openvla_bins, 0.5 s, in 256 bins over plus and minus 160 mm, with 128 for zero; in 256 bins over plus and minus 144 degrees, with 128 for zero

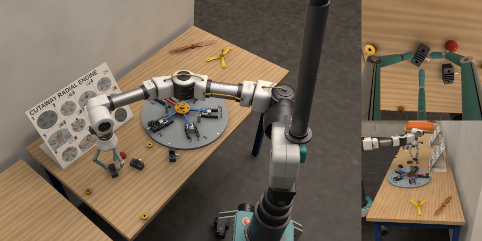R -288 189 1548, 1 65 76, 92 -31 26, 44, tips 0 -28 200, 25 14 199, -25 14 199. Base. Camera 1346, -1 -65 -76

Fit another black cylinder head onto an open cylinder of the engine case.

130 136 139 128 128 128 64 128 128 128 128 128 128 128 128 128 128 128 128
